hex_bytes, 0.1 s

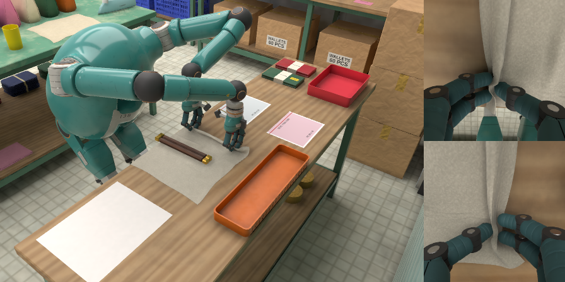R 101 853 1102, 2 100 0, 58 -1 82, 4, tips 0 -10 142, 12 12 143, -12 11 144. L -55 853 1224, 0 100 0, -59 0 -81, 2, tips 0 9 142, 12 -11 144, -12 -10 144. Base. Camera 867, 2 60 80, 100 -3 0

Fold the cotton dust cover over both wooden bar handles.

8007F7801800800800FD28008008008008008008007EC7FB800800800800800800FF88008008008008127F7800800800800800800
